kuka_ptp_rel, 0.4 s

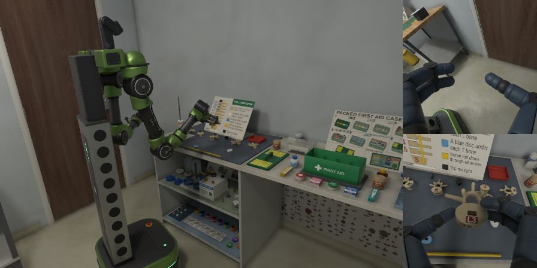R joints -3 8 121 45 -92 65, 611 -97 999, 79 18 -59, 34 -92 17, 38, tips 0 -29 129, 12 23 129, -12 30 131. L joints 46 -12 115 -46 -75 148, 155 580 861, -79 44 -43, 60 68 -43, 44, tips 0 31 129, 12 -30 131, -12 -30 131. Torso joints 583. Base. Camera -383 -1523 1507, 50 80 -32, 83 -55 -6

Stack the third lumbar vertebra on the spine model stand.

R: PTP_REL {A1 -10.37, A2 6.38, A3 0.80, A4 -6.02, A5 -0.12, A6 9.52}
R: GRIP(23.5)
L: GRIP(44.3)
